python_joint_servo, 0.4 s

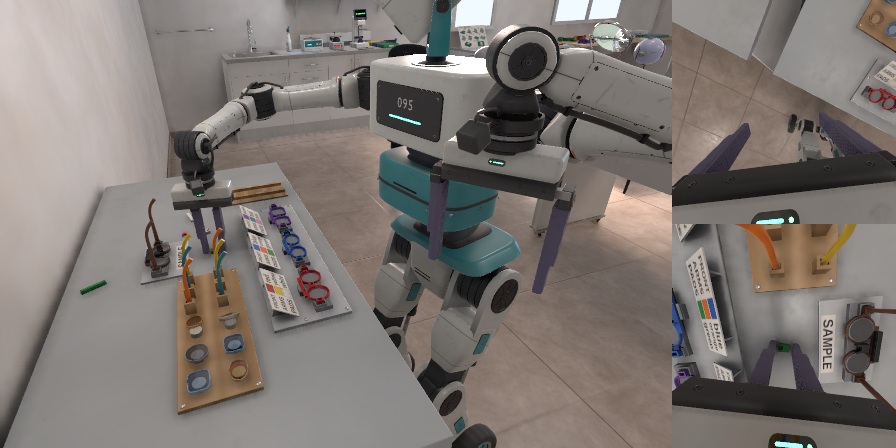R joints 84 38 -91 80 -93 85 -23, 539 -232 15, -1 1 -100, 90 -44 -1, 30. L joints 139 81 -112 122 -70 109 -116, 320 370 219, 0 0 -100, 38 -93 0, 128. Torso joints 365. Base. Camera 719 649 534, -45 -75 -48, -85 53 -3
right.servo_j([1.467, 0.669, -1.587, 1.394, -1.628, 1.477, -0.393])
right.gripper.move(0.030)
left.servo_j([2.425, 1.420, -1.950, 2.121, -1.216, 1.901, -2.018])
left.gripper.move(0.128)
torso.move(0.365)
base.move(0.000, 0.000, 0.000)

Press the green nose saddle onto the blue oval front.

right.servo_j([1.467, 0.669, -1.587, 1.394, -1.628, 1.477, -0.392])
right.gripper.move(0.000)
